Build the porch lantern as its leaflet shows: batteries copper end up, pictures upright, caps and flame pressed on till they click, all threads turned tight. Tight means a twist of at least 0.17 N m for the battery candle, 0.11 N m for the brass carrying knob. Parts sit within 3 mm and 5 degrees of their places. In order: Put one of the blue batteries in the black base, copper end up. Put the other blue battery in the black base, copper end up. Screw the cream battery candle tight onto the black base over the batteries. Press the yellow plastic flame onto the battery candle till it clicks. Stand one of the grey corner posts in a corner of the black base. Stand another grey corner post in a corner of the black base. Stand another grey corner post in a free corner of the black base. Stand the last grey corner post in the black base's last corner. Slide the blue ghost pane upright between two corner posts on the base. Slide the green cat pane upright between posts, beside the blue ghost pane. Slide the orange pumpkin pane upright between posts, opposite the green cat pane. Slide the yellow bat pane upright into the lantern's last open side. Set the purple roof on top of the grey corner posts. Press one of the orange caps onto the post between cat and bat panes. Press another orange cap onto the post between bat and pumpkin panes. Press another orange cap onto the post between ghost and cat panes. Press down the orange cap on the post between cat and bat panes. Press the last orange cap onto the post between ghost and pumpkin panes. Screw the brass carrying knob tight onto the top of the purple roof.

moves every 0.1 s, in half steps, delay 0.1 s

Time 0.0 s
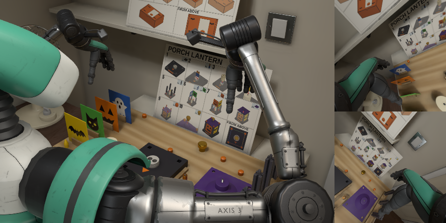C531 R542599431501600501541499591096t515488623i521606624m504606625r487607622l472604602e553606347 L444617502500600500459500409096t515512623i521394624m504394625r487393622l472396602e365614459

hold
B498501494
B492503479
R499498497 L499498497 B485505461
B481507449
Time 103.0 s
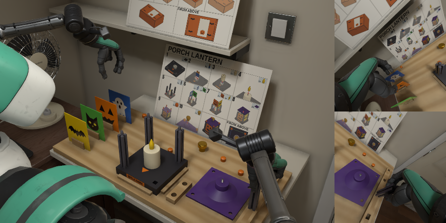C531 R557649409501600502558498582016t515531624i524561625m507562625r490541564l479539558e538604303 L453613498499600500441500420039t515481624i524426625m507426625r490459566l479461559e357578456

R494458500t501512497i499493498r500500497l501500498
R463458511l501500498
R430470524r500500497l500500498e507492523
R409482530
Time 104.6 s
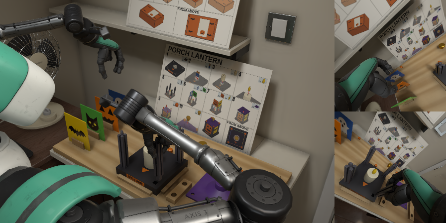C531 R493640429501600502558497581015t515531624i524561625m507562625r490542556l478541551e538605348 L453614498499600500441500420039t515481624i524426625m507426625r490459566l479461559e357578456

hold
hold
hold
R502500501499504502500
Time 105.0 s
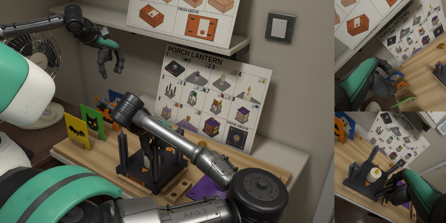C531 R490642430501600502558498581015t515531624i524561625m507562625r490542556l478541551e537606350 L453613497499600500441500420039t515481624i524426625m507426625r490459566l479461559e357578456

R502500501499506502500
R501500503499506502500
R501502503499506502500
R502502501
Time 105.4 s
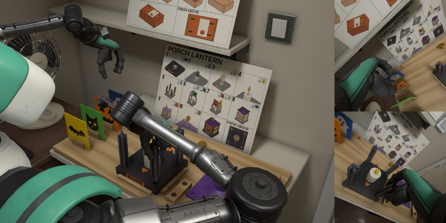C531 R491642430500600502561499579015t515531624i524561625m507562625r490542556l478541551e537607351 L453613498499600500441500420039t515481624i524426625m507426625r490459566l479461559e357578456

R500504500
R500506500
R500508500
R501510498
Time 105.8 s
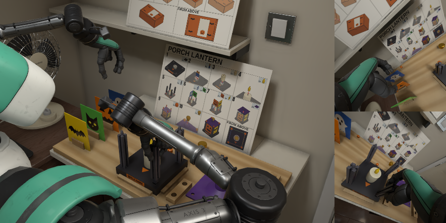C531 R491643430499600502562499578015t515531624i524561625m507562625r490542556l478541551e537607351 L453613498499600500441500420039t515481624i524426625m507426625r490459566l479461559e357578456

R501512498
R500514500
R500514500
R500510500
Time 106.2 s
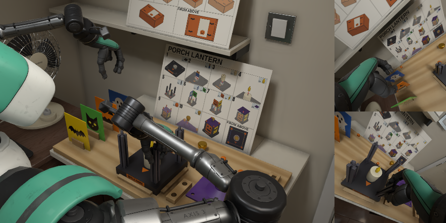C531 R491646430499600501562499578015t515531624i524561625m507562625r490542556l478541551e537608350 L453613498499600500441500420039t515481624i524426625m507426625r490459566l479461559e357578456

R500506500
R500504500
hold
hold
Lt500501500i500498500m500499500
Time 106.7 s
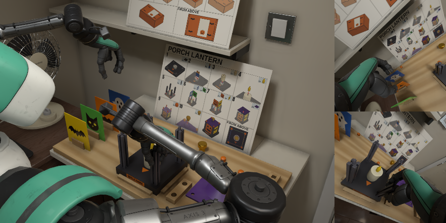C531 R491647430499600502562499578015t515531624i524561625m507562625r490542556l478541551e537609350 L453613497499600500441500420039t515481624i524426625m507426625r490459566l479461559e357578456

Lt500508501i499490502m499494501r500500503l500500501
Rt503512496r500501500 Lt500519502i498481502m499484502r500499525l501502514
Lt500526499i498474499m498477501r497473551l499491538
Lt500523497i498482497m498477499r497447550l493459546
Li499488497m498483498r496438527l491438528
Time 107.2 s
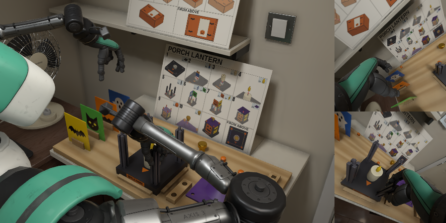C531 R491647430499600502562499578015t515531624i524561625m507562625r490543556l478541551e537609350 L453613498499600500441500420066t515494627i523410628m506415627r490461583l480463569e357578456

Lr501459505l495450506
Lr501483498l499473493
Lm500499500r501494499l501489495
Rt501506499i499496499m499498499 L500506506t500495501i500506501m500506500r500504499l501510504
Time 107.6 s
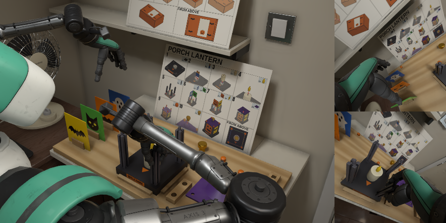C531 R491647430499600502562499578015t516531624i524561625m507562625r490543556l478541551e537609350 L453613498499600500441500420096t515512623i521396625m504394625r487397623l472403606e357578456

Rt499500500i500499500m500499500 L502518520t500489501i500512501m500512500r500511500
Rt500499500i500501500m500501500 L503534537500502500500t500486501i500511500m500512500r500511500l500510504
R500500500t500499500i500502500m500502500 L504550554t500487500i500507499m500512500r500511500l499508501e514514509
Rt500499500i500503500m500503500 L505560564500504500500t500488500i500507499m500512500r500511500l499509500e516518509
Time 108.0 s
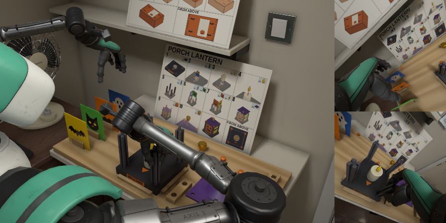C531 R491647430499600502562499578018t515529624i524562626m507562625r490543556l478541551e537609350 L453617501499600500440500420081t515502624i521407626m504404625r487405622l473412610e358579456

R500498500t500498500i500503500m500503500 L506564567t500487500i500511500m500512500r500511500e525520512
R500488500t500492500i500510500m500508500r500498503l500499501 L506566567501504498500t500488500i500511500m500512500r500511500l500503498e527524513
R500468500t500490500i500510500m500509500r500497504l501498505 L506564567t500489500i500512500m500512500r500512500l500505499
R498444499t500493500r500498507l500499504 L503558556501502498500t500490500i500512500m500512500r500512500l500510499
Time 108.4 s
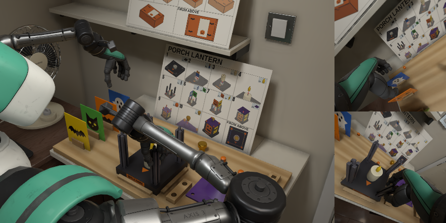C531 R491646430499600502562499578026t515526624i524567626m507567625r490543557l478541551e537608350 L454631515499600500438499421052t515486624i521418626m504419625r487418622l472422610e363583459

R498420499l501499503 L502548534t500491500i500512500m500511500r500512500l500505500
R514414494r500500504l500500502 L500530515t500492500i500506500m500505500r500506500l500505500
R541428484 L499512502t500497500i500505500m500504500r500504500
R569452475r500500502l500500502 L501502498502500501500i500501500m500501500
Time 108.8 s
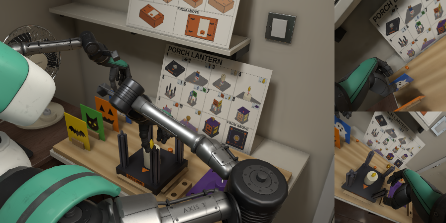C531 R491634430500600502562499579040t515520624i524574626m507574625r490540563l478540556e537602351 L455641523500600499437499422029t515476624i521431626m504432626r487431622l472429609e367588461

R585476470 Lt501497499i500504499m500503499
R594490469498500499500l501500502 Lt500498500i500501500m500501500
R594496469r500500501 Lt500497500i500502500m500501500
R593496471 Lt500494499i500503500m500501500
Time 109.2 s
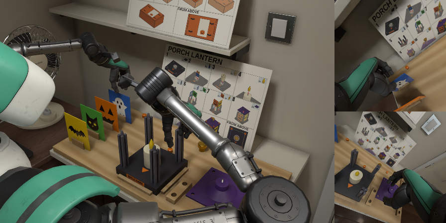C531 R508625424500600501562499579040t515519624i524574626m507574625r490540566l478539558e541600337 L455641523499600500437500422022t515472624i521435625m504435625r487434622l472432609e367588461

R592496468 Lt500501500i500499500m500499500
R576502472
R550514482 L500498500
R526518491
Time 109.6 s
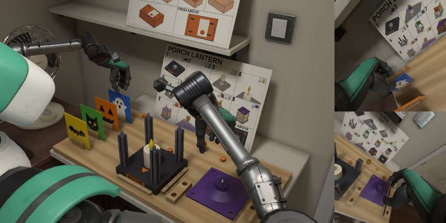C531 R527625418500600501562500579040t515519624i524574626m507574625r490540566l479540559e542601322 L455641524500600500437500422021t515471624i521435625m504434625r487434622l472432609e367588461

hold
R500502500
hold
hold
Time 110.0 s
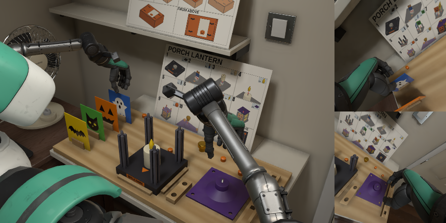C531 R530627417500600501562500579040t515519624i524574626m507574625r490540566l479540559e541601319 L455641524500600500437500422023t515472624i521434625m504434625r487434622l472432609e367588461

R500500500
L500502500t500498500i500503500m500503500r500504500l500503500
L500518500t500496500i500505500m500505500r500506500l500505500
L500536500t500496500i500505500m500505500r500506500l500505500
L500550500t500496500i500505500m500505500r500506500l500505500
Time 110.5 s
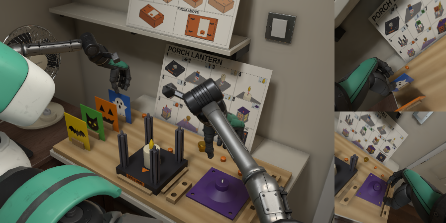C531 R530627417500600501562499579040t515519624i524574626m507574625r490540566l479540559e541601319 L455643524499600500437500422019t515471624i521436626m504436625r487437622l472434609e367589461

L500552500t500496500i500505500m500505500r500506500l500505500
L500548500i500506500m500505500r500506500l500506500e506508502
L500540500t500496500i500506500m500505500r500506499l500506500e506506502
L500522500t500496500i500506500m500505500l500506500
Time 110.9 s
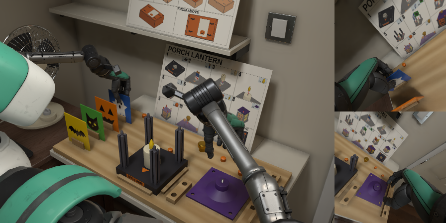C531 R530627417500600501562499579040t515519624i524574626m507574625r490540566l479540559e541601319 L455653524499600500437500422008t515466624i521443626m504443625r487445622l472441609e368592461

Lt500496500i500505500m500505500
Lt500496500r500501500
Lt500497499i499503498m500501499r500505500l501505500
Lt501493498i499505498
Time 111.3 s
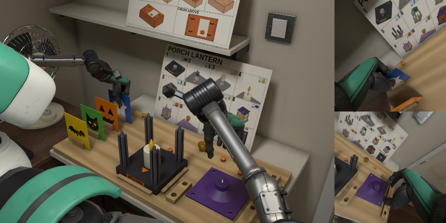C531 R530627417500600501562499579040t515519624i524574626m507574625r490540566l479540559e541602319 L455656524499600500437500422001t515463625i521447626m504448626r487448621l472447609e368593461

Lt501493497
Lt501491497i500505498m500502499r501502499
L498496499
L499476497
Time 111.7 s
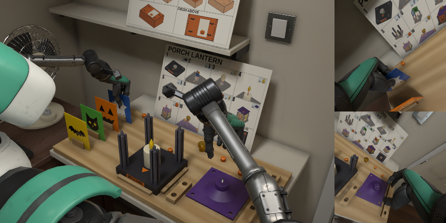C531 R530627417500600501562499579040t515519624i524574626m507574625r490540566l479540559e541602319 L455656524499600500437500422000t515463624i521449626m504448625r487451622l473451609e368593461

L501450498500502500500t500492498r500501499
L502422494500504500500i499504499
L504408489500508500500
L509422471500518500500
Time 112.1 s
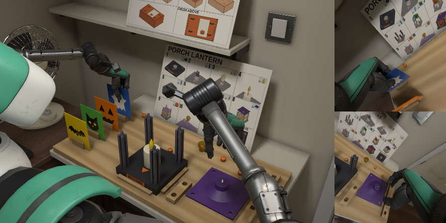C531 R530627417500600501562500579040t515519624i524574626m507574625r490540566l479540559e541602319 L455650524499600500436500423000t515463624i521448625m504449625r487451622l473451609e367590461

L512450456499530502500i500506498e489484496
L512472447499536502500e485490495
L515478446498538499500e485494495
L515476446498538499500e487496496
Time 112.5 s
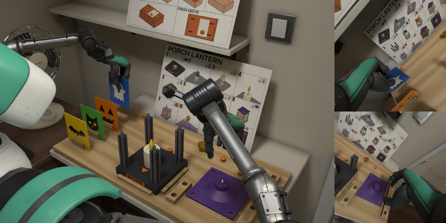C531 R530628417500600501562500579040t515519624i524574626m507574625r490540566l479540559e542602319 L457635515499600501423499437000t515463624i521448626m504449625r487451621l473451609e364587460

L515478446500536500500
L515480446500536500500
L517478447498538499500
L515478446498538499500
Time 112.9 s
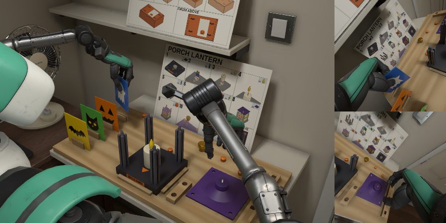C531 R530628417500600501562500579040t515519624i524574626m507574625r490540566l479540559e541601319 L461630504499600501408500460000t515463624i521448626m504449625r487451621l473451609e362586459

L515480446500536500500
L515478446500536500500
L515478446497538501500
L515478446497538501500
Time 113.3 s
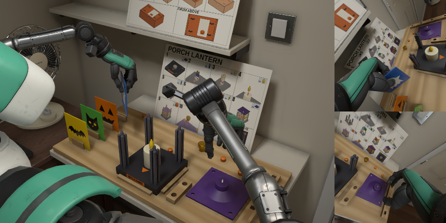C531 R530627417500600501562499579040t515519624i524574626m507574625r490540566l479540559e541601319 L464626492500600501401500486000t515463624i521448626m504449625r487451621l473451609e363587459

L515480446500536500500
L515478446500536500500e515490500
L515478446500536500500
L515476446498536499500
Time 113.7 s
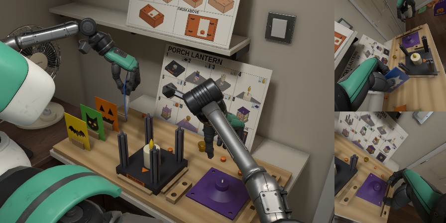C531 R530628417500600501562500579040t515519624i524574626m507574625r490540566l479540559e541601319 L467622482500600501401499510000t515463624i521448626m504449625r487451621l473451609e366586460

L513482445497536501500
L516478449500538500500
L517478447500538500500
L515478446500536500500
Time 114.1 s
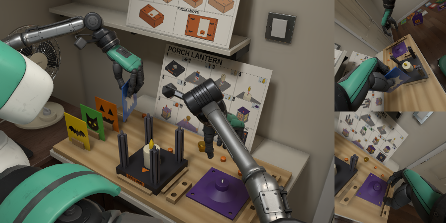C531 R530628417500600501562500579040t515519624i524574626m507574625r490540566l479540559e541601319 L471617469500600501408499540000t515463624i521448626m504449625r487451621l473451609e371585460

L512480447498534499500
L510496461498526499500
L507510477500516500500e515496500
L504512489499508502500e504498499
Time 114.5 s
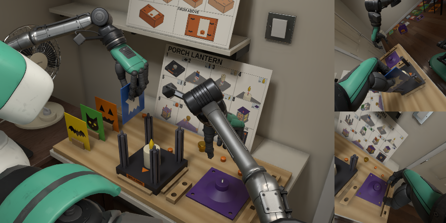C531 R530627417500600501562499579040t515519624i524574626m507574625r490540566l479540559e541601319 L474614459500600501421500561000t515463624i521448626m504449625r487451621l473451609e377585461

hold
hold
hold
L497502497501502496500
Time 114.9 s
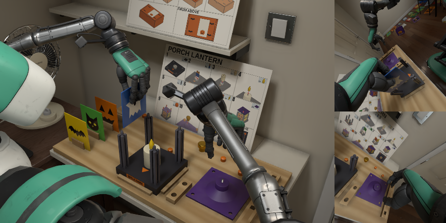C531 R530627417500600501562499579040t515519624i524574626m507574625r490540566l479540559e541601319 L474615458500600500423500564000t515463624i521448626m504449625r487451621l473451609e378585461

L497506497504506493500
L495510496504506493500
L495512496502506492500
L496510499
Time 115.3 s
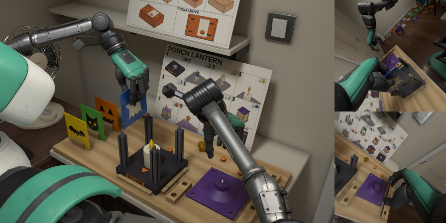C531 R530627417500600501562499579040t515519624i524574626m507574625r490540566l479540559e541601319 L474616457503600502425501566000t515463624i521448626m504449625r487451621l473451609e376586461

L500508500
L500508500
L501508498
L499506497
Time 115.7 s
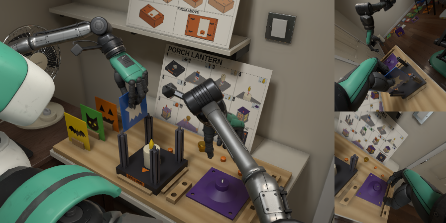C531 R530627417500600501562499579040t515519624i524574626m507574625r490540566l479540559e541601319 L473619457506600503426503567000t515463624i521448626m504449625r487451621l473451609e374588461

L497504495
L497506497499500502500
L500506500497500503500
L505506506494500505500
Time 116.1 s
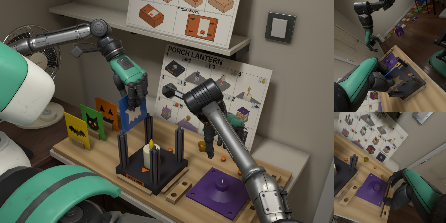C531 R530627417500600501562499579040t515519624i524574626m507574625r490540566l479540559e541601319 L473620457506600503426502567000t515463624i521448626m504449625r487451621l473451609e374588461

L508504509492500506500
hold
hold
hold
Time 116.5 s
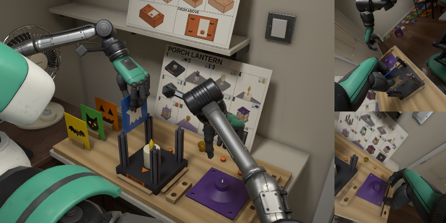C531 R530628417500600501562500579040t515519624i524574626m507574625r490540566l479540559e541601319 L474621458502600498426503567000t515463624i521448626m504449625r487451621l473451609e377589461

hold
hold
L500518500
L500538500
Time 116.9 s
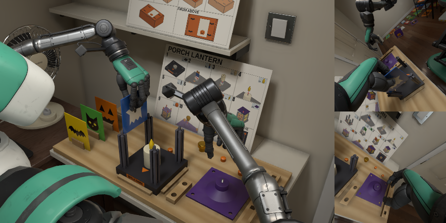C531 R530627417500600501562499579040t515519624i524574626m507574625r490540566l479540559e541601319 L474621458502600498426503567000t515463624i521448626m504449625r487451621l473451609e377589461

L500560500e493518502
L499570502e493520502
L497576501e495526503
L498574499
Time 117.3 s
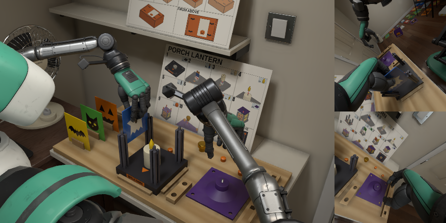C531 R530627417500600501562499579040t515519624i524574626m507574625r490540566l479540559e541601319 L474633458502600498426503567000t515463624i521448626m504449625r487451621l473451609e376593462

L499562497
L500548500
L500534500
L500524500t499492497m501501500
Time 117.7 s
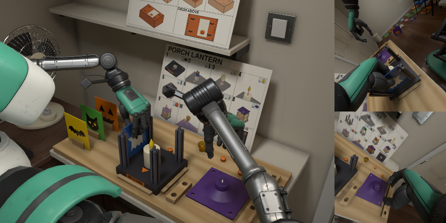C531 R530627417500600501562499579040t515519624i524574626m507574625r490540566l479540559e541601319 L474646458502600498426503567000t515463624i521448626m504449625r487451621l473451609e375598462

L500512500
hold
hold
hold
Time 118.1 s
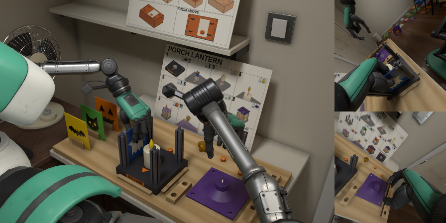C531 R530627417500600501562499579040t515519624i524574626m507574625r490540566l479540559e541601319 L474650458502600498426503567000t515463624i521448626m505449625r487451621l473451609e375600462

R517496486 Lt500496499i500503499r500501500
R538492472 Lt500499500i500499500m499500500r500501500
R560488456 Lt500501500m500499500r500499500l500499500
R571488447 Lt500501500i500498500m500498500r500498500l500498500
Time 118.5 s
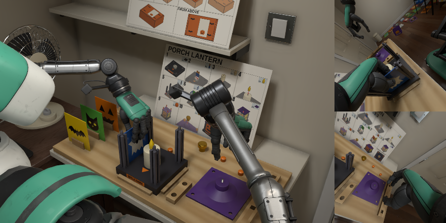C531 R536626414500600501562499579040t515519624i524574626m507574625r490540566l479540559e541601315 L474650458502600498426503567001t515464625i522447626m504449625r487451622l473451609e375600462

R560500456 L501498498t500502500i500498500m501497500r500497500l500497500
R538512474 L500494500t500503500i500497500m500497500r500496500l500496500
R516512488 L500476500t500508500i500489500m500490500r500489500l500490500
L499454502t500508500i500488500m500489500r501491500l499487500e498478499
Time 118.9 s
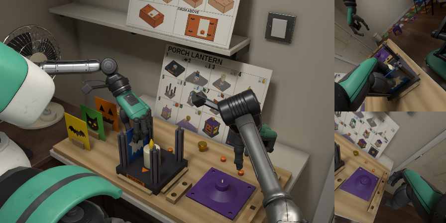C531 R546627406500600501562500579040t515519624i524574626m507574625r490540566l479540559e539600304 L474649458502600498426503567006t515466625i521444626m505445625r487447622l473447609e375600462

L498428499t500505499i500491499m500491500r501491500l500487500e498470499
L495412503500498500500t500501500r500493500l500491500e499462497
L483422515500480500500
L464446533500458500500i499500500
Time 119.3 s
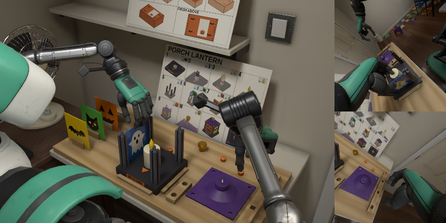C531 R547627406500600501562500579040t515519624i524574626m507574625r490540566l479540559e538601304 L473633458502600498424503565023t515472624i521434625m505435625r488435622l472433609e375594462

L447482548499440502500
L440504557499430502500i500501500
L440516559499428502500
L440518559499428502500e422498475
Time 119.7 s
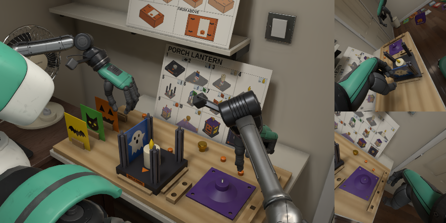C531 R546627406500600501562500579040t515519624i524574626m507574625r490540566l479540559e538600303 L462630469502600499403502525022t515472625i521434625m504434625r487433622l472432609e360591459

L440518559499426502500e431494472
L440516559499426502500e441500475
L440514559502428501500
L438520558501428503500
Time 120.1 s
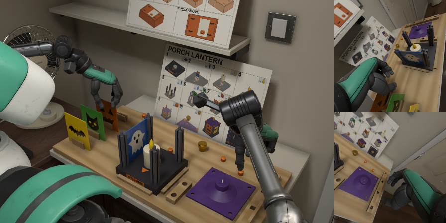C531 R547627406500600501562499579040t515519624i524574626m507574625r490540566l479540559e538600303 L449634481501600499404501472022t515472625i521434625m504434625r487433622l472432609e345590454

L440514559499426502500
L443518555499430502500
L458524539501448503500
L476528524501468503500
